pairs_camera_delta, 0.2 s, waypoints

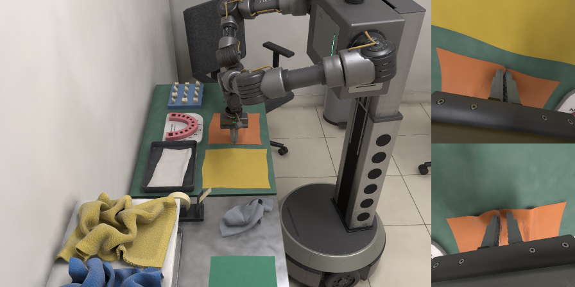R 92 -138 1888, 5 78 63, 100 -3 -3, 14. L 78 -17 1739, 4 78 62, -100 3 3, 3. Base. Camera 1096, -5 -78 -63

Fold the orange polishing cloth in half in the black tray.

R: position x=+0 y=+3 z=+3 rotation rx=+0.1 ry=+0.3 rz=+0.3 grip=-5 | L: position x=+0 y=+3 z=+2 rotation rx=+0.5 ry=+0.2 rz=-0.3 grip=+3 | base forward=+0 left=+0 turn_left=+0.1
